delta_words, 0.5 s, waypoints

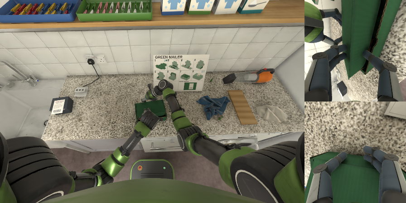R -29 832 491, -21 95 21, 93 13 36, 40, tips 0 -29 146, 12 27 146, -12 28 147. L -34 785 348, -14 67 73, 12 74 -66, 37, tips 0 27 145, 12 -27 147, -12 -27 147. Base. Head 0 60. Camera 895, 0 87 50, 100 0 0

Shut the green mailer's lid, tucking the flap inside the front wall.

R right 0 close 1t500500499i500500500m500500500 L right 3 down 1 near 13 tipnear 8 tipright 2 close 17t500497499i500504499m500504499 B500500500
